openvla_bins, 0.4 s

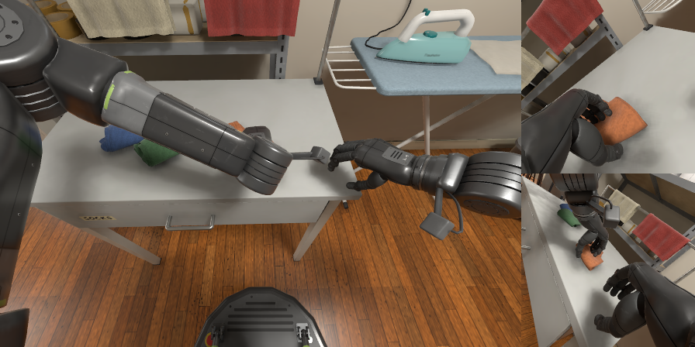R 183 4 454, -27 30 91, -66 -75 5, 40, tips 15 19 125, 21 74 125, 4 75 125, -13 75 122, -27 77 109. L 0 -43 528, -3 35 94, 12 93 -34, 49, tips 15 -15 125, 21 -79 125, 4 -79 125, -13 -80 122, -28 -81 109. Base. Head 0 46. Camera 1254, 0 -57 -82

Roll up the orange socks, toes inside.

128 128 128 128 128 128 107 128 128 128 128 128 128 128 128 128 128 128 128 128 128 128 128 128 129 128 128 128 123 128 126 128 128 130 128 128 130 128 128 130 128 128 130 128 128 128 128 128 128
